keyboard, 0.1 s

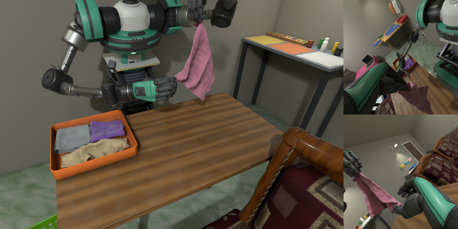R -6 325 699, 79 1 61, 59 -24 -77, 29, tips 15 25 125, 21 68 125, 4 69 125, -13 69 122, -28 72 110. L 89 129 780, 0 100 1, 96 0 29, 0, tips 15 -43 126, 21 -51 126, 4 -51 127, -13 -47 122, -28 -48 109. Base. Camera 541, 0 56 83, 100 -1 0

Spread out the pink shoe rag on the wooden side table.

R> d5 w3 e1
